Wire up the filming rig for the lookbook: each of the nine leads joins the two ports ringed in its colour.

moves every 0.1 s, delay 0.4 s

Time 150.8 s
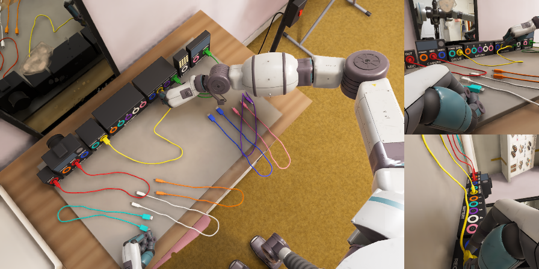C572 R463757374441567544427478436002t518541654i526572656m509556578e620692357 L454774239530582549553528420000t546420625i529444579m507450580e533766123

Rt507537484i507463482
Rt508539483i508461480
Rt507538483
R495504505t503520493i503479492
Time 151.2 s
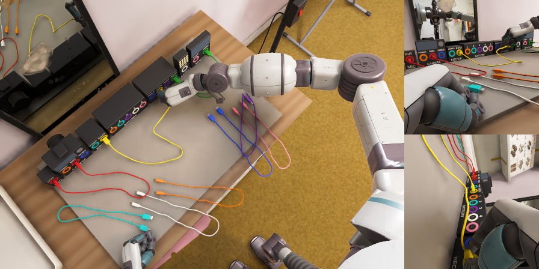C572 R462757375441567544427478435002t518542653i524572656m509556578e619694357 L454774239530582549553528420000t546419625i529444579m507450580e533766123

R497503502t500499500i501500500 Lt497501501
R498503501i500501500
R498503501
R499500499t501500500i499500500
R502495496t501499500i500500499
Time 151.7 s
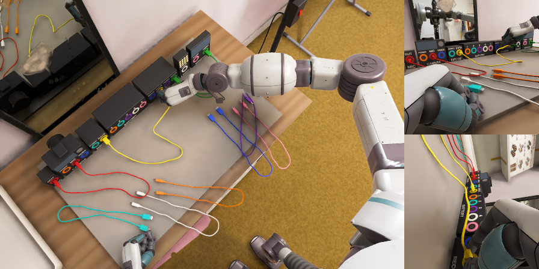C572 R462757375441567544427478435002t519542653i525572656m509556578e619693357 L454774239530582548553528420000t546419625i529444579m507450580e533766123

R506489492t501496499i500504499m500500501
R510484489t502493499i499509498m500499506e510473506
R513482487500500499500m500499507e512469506
R515481485501500498500t501497500i498504500m500500507e518483502
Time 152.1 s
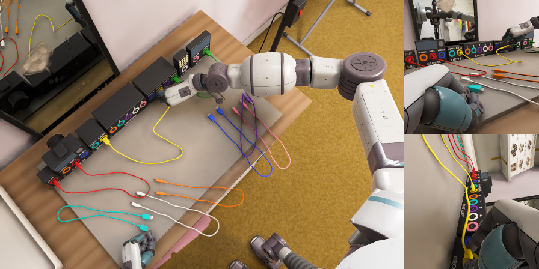C572 R462757375441567544427478436006t519540654i524575656m509556578e620691357 L454774239530582549553528420000t546420625i529444579m507450580e533766123

R518485483503500497500m500500507e524503496
R528490481507500494500t501501501m500499506e531510492
R538494481511500490500i500499500m500499505e535506491
R546498480510500492500m500500503e541499489
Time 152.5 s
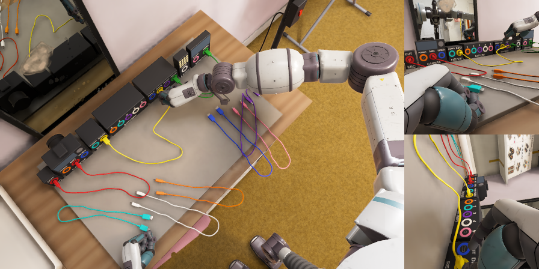C572 R468749370441567545427479436015t521533653i524583654m509555584e626681359 L454774239530582549553528420000t546420625i529444579m507450580e533766123

R551500479506500497500m500500502
R551506480
R547516481 Lm500500502
R536521485500499500500
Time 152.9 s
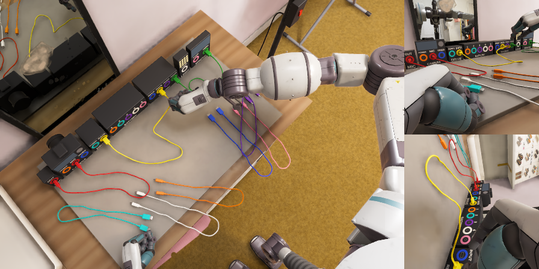C572 R482745362448567553425494434014t521534653i523583655m509554591e641684355 L454774239530582549553528420000t546420625i529444579m507450580e533766123

R527525489
R518522493500500500500 Lt497500501
R511516495
R505509497
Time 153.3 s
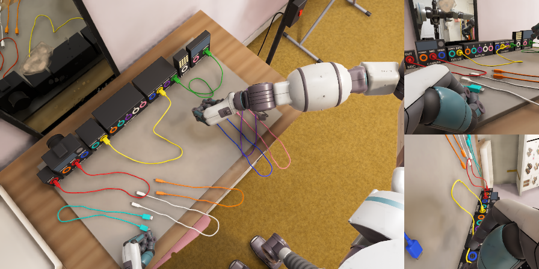C572 R504748354448565556425497434014t521534654i523582655m509554593e660682348 L454774239530582549553528420000t546420625i529444579m508450580e533766123

hold
hold
R498506500
R498511500
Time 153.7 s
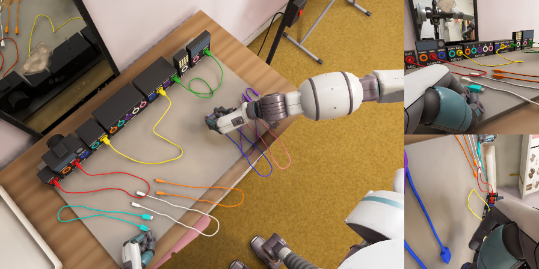C572 R512756350448565556425497434014t521534654i523582655m509554593e665683345 L454774239530582549553528420000t546419625i529444579m508450580e533766123

R498514500501499500500
R498514501
R498515501 Lt497501501
R498514500
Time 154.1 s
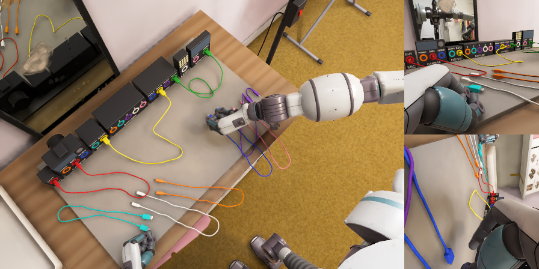C572 R512757350448565555425497434014t521534654i523582655m509554593e665684345 L454774239530582549553529420000t546419625i529444579m508450580e533766123

R498512499
R499510500
R499506501
hold
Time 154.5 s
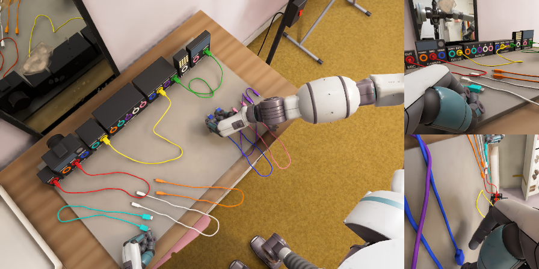C572 R511763350447564556426497433014t521534654i523582655m509554593e664688345 L454774239530582549553528420000t546419625i529444579m508450580e533766123

Rt501500500 Lm500501502
Ri500499500
Rt501502500i500498500
R499502502t501506500i501495500
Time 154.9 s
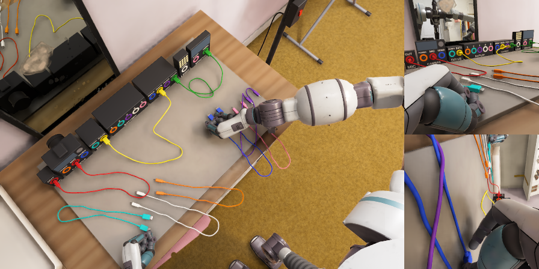C572 R511766350447564556426497433013t520534653i523582655m509554593e663689344 L454774239530582549553528420000t546419625i529444579m508450580e533766123

Ri501494500
R499502502t501506500i501493500
Rt501506500i501493500
R500503502i501492500
Rt500506500i501490499
Rt500501499i501493498
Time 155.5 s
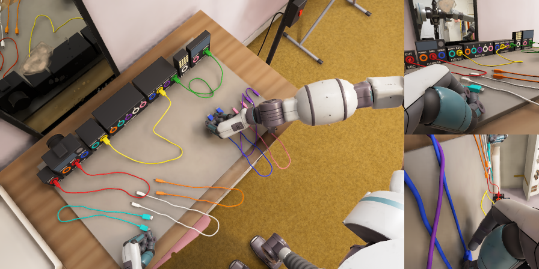C572 R511765350447564556426497433007t521539654i523580656m509554593e664689344 L454774239530582549553528420000t546419625i529444579m508450580e533766123

Rt501509497i502485496m500500499
Rt502518493i504478492m500500496
R500502502t503524491i505472489 Li500501500
R500497502i505472489m500500496
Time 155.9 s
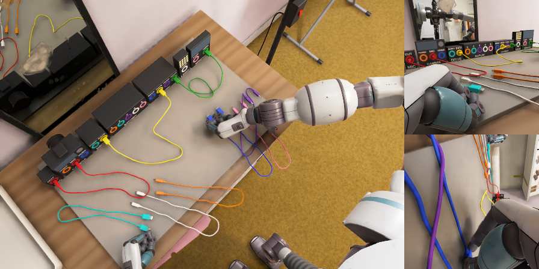C572 R511765350447564555426497433003t521542654i523577657m509554593e664689344 L454774239530582549553528420000t546419625i529444579m508450580e533766123

R498490502m500500496
R495484502t503521493i504477492m500500496 Li500501501
R490482503t502514496i503484495m500500496
R480481506t502511497i502487496m500500496
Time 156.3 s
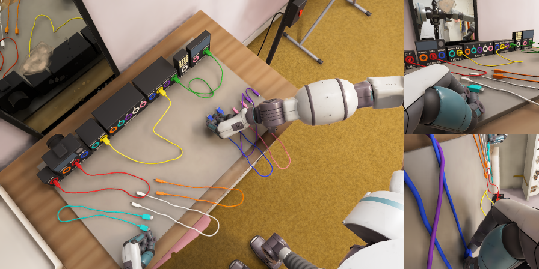C572 R512765350447564555426497433001t521543653i524575656m509554589e664688344 L454774239530582549553528420000t546419625i529444579m508450580e533766123

R470480509m500500496
R459477512m500500496
R452474513
R449475508500499499500t502513496i502486496m500501498e456497518
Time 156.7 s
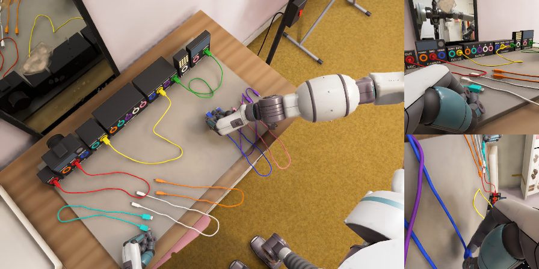C572 R508757352447564556426497433001t521543653i524575656m509554584e661685346 L454774239530582549553528420000t546420625i529445579m508450580e533766123

R449480500t502512496i502487496
R450486490500499500500m500501499
R451492480t502513496i502486495
R452498471t503516496i503483495
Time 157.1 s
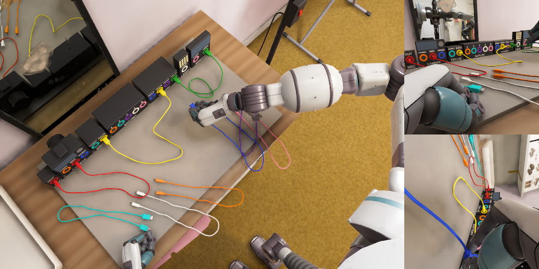C572 R489747356447565555426498432002t521543653i524575656m509555580e645685354 L454774239530582549553528420000t546420625i529445579m508450580e533766123

R453503463500499500500t502514496i502486496
R453505459t503516495i503484495
R454506457t503518494i503481493e450526492
R454507457t503520493i503479492e449524490
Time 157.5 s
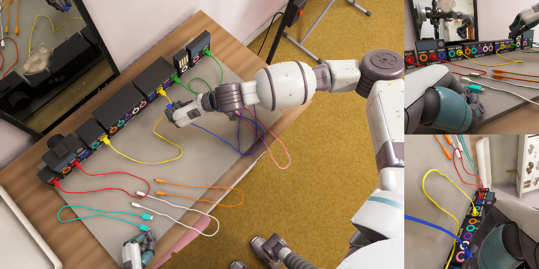C572 R468742349447565554427498432002t521542653i524575655m509556579e625692357 L454774239530582549553528420000t546420625i529445579m508450580e533766123

R453506457500499500500t504523492i504477491
R453507457t504525491i504475491
R454506458
R454507457500499501500
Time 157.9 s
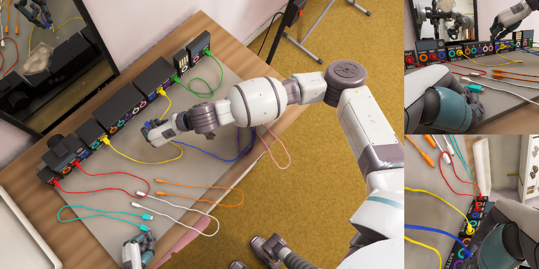C572 R449744331446565554428497431002t521543653i524574655m509556579e603702354 L454774239530582549553528420000t546420625i529445579m508450580e533766123

R454507458
R454506458500499500500e449512475
R456507462e452508475
R461510477e463505479
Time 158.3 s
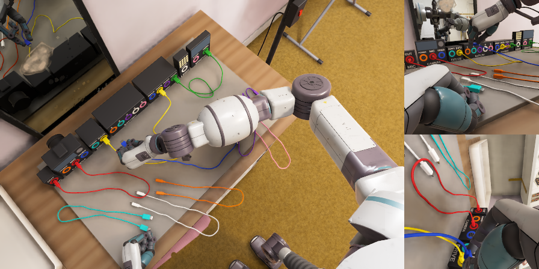C572 R429746312446565553429497430002t521543653i524574656m509556579e580711346 L454774239530582549553528420000t546420625i529445579m508450580e533766123

R468515495
R475516509
R482517514
R488516514
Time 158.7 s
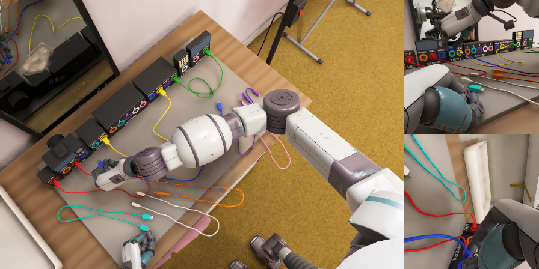C572 R410749297445565553429498430002t521543653i524574656m509556579e560715336 L454774239530582549553528420000t546420625i529445579m508450580e533766123

R492514509t505521493i504478492
R496509504t504514496i503485495m500500499
Rt504512497i502488497
hold
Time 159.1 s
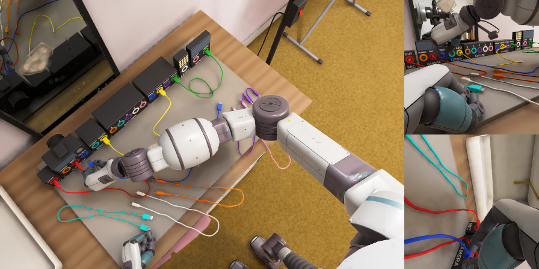C572 R402755301445565553429497430002t521543653i524574656m509556579e555716333 L454774239530582549553528420000t546420625i529445579m508450580e533766123

Rt502513496i501488496
Rm500500501 Li499500500
R497501501
R495501504501500501500
